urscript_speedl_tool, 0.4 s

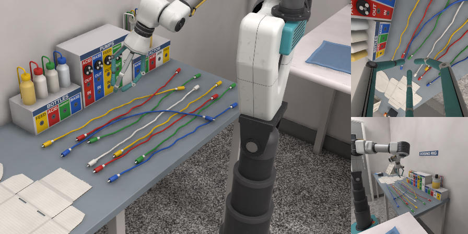R -162 828 1417, -40 92 -8, 71 25 -66, 28, tips 0 -20 199, 18 10 200, -18 10 200. Base. Camera 1795, 2 55 83, 100 -3 0

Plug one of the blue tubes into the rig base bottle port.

speedl(in_tool([0.023, 0.116, 0.001, -0.39, 0.39, -0.37]), a=5)
rq_move(214)
set_thumb([0.000, 0.000, 0.000])
set_index([0.000, 0.000, 0.000])
set_middle([0.000, 0.000, 0.000])
set_base([0.000, 0.000, 0.000])
